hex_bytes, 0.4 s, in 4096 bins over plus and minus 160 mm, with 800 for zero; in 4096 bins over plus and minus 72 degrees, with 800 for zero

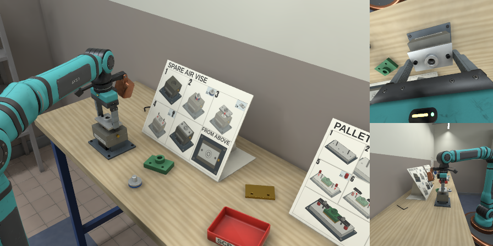R -297 682 1161, 0 100 1, -65 0 76, 99. Camera 1678, -1 52 85, 100 3 0

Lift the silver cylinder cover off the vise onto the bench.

7F98057E58008008002FD
